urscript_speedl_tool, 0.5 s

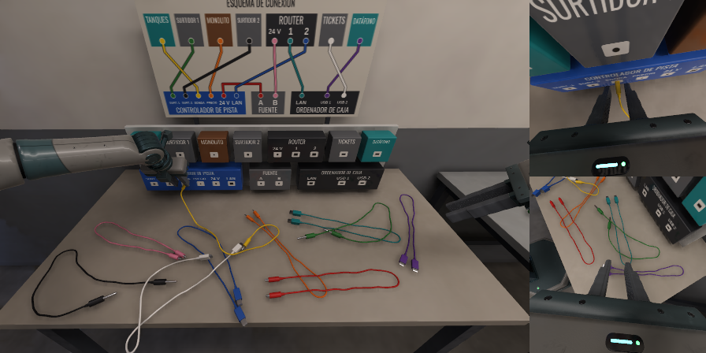R 462 386 384, -47 82 32, 56 0 83, 30. L -310 501 648, 0 85 53, 100 0 0, 30. Base. Head 0 36. Camera 589, 0 59 81, 100 0 0

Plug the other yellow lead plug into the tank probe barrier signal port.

speedl(in_tool([0.086, -0.045, 0.147, 0.70, 0.01, -1.01]), a=5) # right
rq_move(196) # right
speedl(in_tool([-0.059, -0.094, -0.228, -0.19, 0.03, 0.29]), a=5) # left
rq_move(196) # left
set_base([-0.001, 0.000, 0.001])
set_head([0.00, 0.00])
